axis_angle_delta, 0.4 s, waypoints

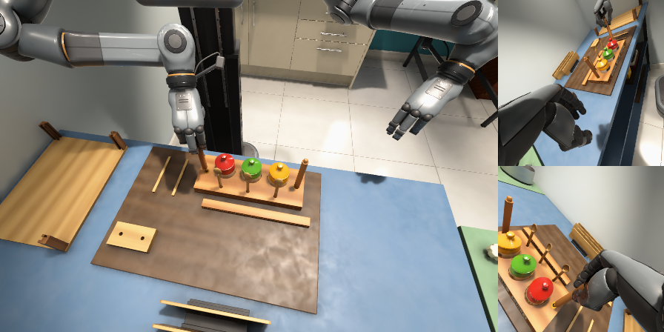R 419 44 172, 6 0 -100, 98 17 6, 6, tips 17 34 123, 24 54 124, 6 59 124, -13 42 57. L 355 550 189, 0 1 -100, -72 70 1, 32, tips 17 -23 123, 26 -71 124, 6 -71 124, -13 -40 66. Base. Camera 785 184 631, -55 -2 -83, -4 100 0

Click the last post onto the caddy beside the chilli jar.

right position: 0.0 0.0 -1.1; gripper: 0.0; thumb: 0.1 1.1 -0.4; index: -0.1 -0.5 -0.2; middle: 0.0 -0.7 -0.2; ring: 0.0 -0.1 0.0
left position: 0.0 0.0 0.0; gripper: 3.2; thumb: 0.0 0.1 0.0; index: 0.0 0.0 0.0; middle: 0.0 0.0 0.0; ring: 0.0 -0.1 0.0
base: 0.0 0.0 0.0
